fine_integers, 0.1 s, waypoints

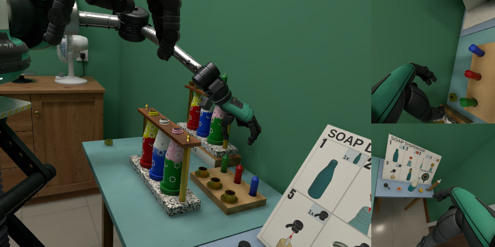R 473 -301 419, 0 1 -100, 100 0 0, 96, tips 15 -12 123, 24 105 124, 6 106 125, -10 40 66, -21 39 59. L 665 253 136, 8 34 -94, -99 11 -5, 56, tips 15 -11 124, 24 -82 126, 6 -82 125, -10 -40 66, -21 -40 59. Base. Camera 589 -588 435, -10 95 -31, 99 14 9
47254,-30142,41890,-22184,-22180,-62,9600,1504,-1229,12299,2370,10538,12434,607,10630,12534,-1003,4039,6627,-2106,3875,5942,66549,25319,13632,-18968,20998,2883,5647,1543,-1086,12387,2407,-8219,12556,636,-8248,12524,-953,-3998,6590,-2096,-3956,5901,0,0,0

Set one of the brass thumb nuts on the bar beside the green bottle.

47263,-30217,41869,-22221,-22214,-5,9600,1492,-1200,12307,2312,10562,12425,593,10631,12533,-1018,3996,6560,-2157,3848,5999,68121,28563,8632,-16939,21818,3509,5667,1555,-983,12481,2358,-8237,12556,619,-8339,12597,-958,-4081,6589,-2156,-3961,5822,-12,-12,-1
